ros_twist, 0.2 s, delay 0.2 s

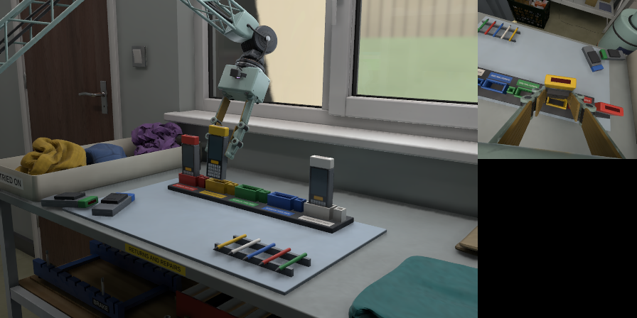R 635 -442 153, -50 0 -87, -11 99 6, 57. Base. Camera -414 -1410 439, 74 64 -22, 65 -76 0

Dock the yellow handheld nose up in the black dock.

twist: {linear: {x: 0.010, y: 0.006, z: -0.007}, angular: {x: -0.03, y: -0.02, z: -0.05}}
gripper: {position: 0.044}
cmd_vel: {linear: {x: 0.000, y: 0.000}, angular: {z: 0.00}}
